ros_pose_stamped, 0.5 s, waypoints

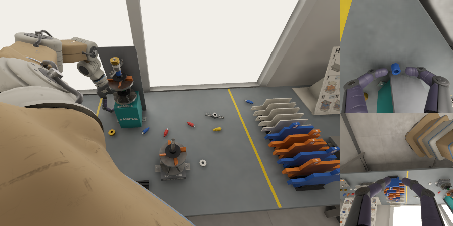R 352 -297 313, 18 18 -97, -71 70 0, 24, tips 0 -21 146, 0 20 147. L 248 620 10, 17 -30 -94, 98 3 17, 36, tips 0 26 130, 0 -26 130. Base. Head 48 50. Camera 68 59 610, 43 48 -77, 74 -67 0
right_pose: {position: {x: 0.3519, y: -0.2970, z: 0.3125}, orientation: {x: -0.383, y: 0.915, z: 0.048, w: 0.119}}
right_gripper: {position: 0.0243}
right_thumb: {thumb_x: 0.0000, thumb_y: -0.0208, thumb_z: 0.1458}
right_index: {index_x: 0.0000, index_y: 0.0201, index_z: 0.1467}
left_pose: {position: {x: 0.2476, y: 0.6203, z: 0.0098}, orientation: {x: 0.696, y: 0.696, z: -0.047, w: 0.171}}
left_gripper: {position: 0.0355}
left_thumb: {thumb_x: 0.0000, thumb_y: 0.0264, thumb_z: 0.1298}
left_index: {index_x: 0.0000, index_y: -0.0257, index_z: 0.1305}
base: {forward: 0.0000, left: 0.0000, turn_left: 0.000}
head: {pan: 0.837, tilt: 0.872}

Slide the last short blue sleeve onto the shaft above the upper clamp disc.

right_pose: {position: {x: 0.3521, y: -0.2971, z: 0.3124}, orientation: {x: -0.382, y: 0.915, z: 0.048, w: 0.119}}
right_thumb: {thumb_x: 0.0000, thumb_y: -0.0215, thumb_z: 0.1458}
right_index: {index_x: 0.0000, index_y: 0.0202, index_z: 0.1466}
left_pose: {position: {x: 0.2472, y: 0.6191, z: 0.0068}, orientation: {x: 0.695, y: 0.696, z: -0.046, w: 0.170}}
left_gripper: {position: 0.0356}
left_index: {index_x: 0.0000, index_y: -0.0266, index_z: 0.1305}
